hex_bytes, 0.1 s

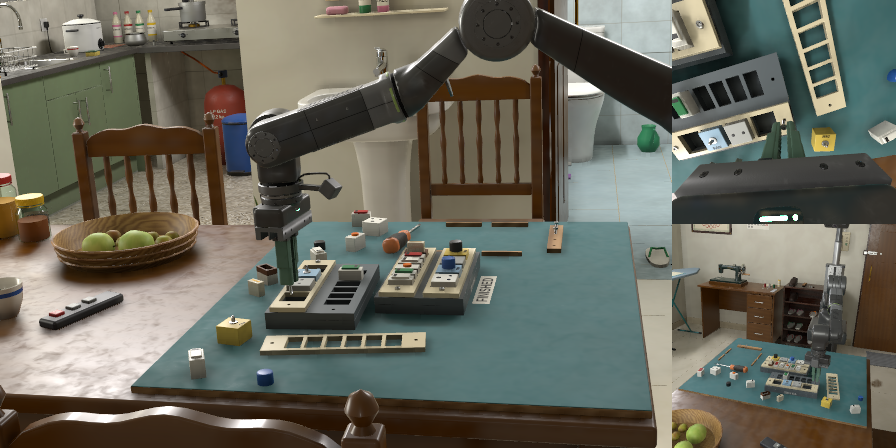R -106 477 1458, 1 100 -1, -37 -1 -93, 8. Base. Camera 573, -2 26 96, 100 7 0

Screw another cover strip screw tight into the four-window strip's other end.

7FE80480D800800800FF3800800800
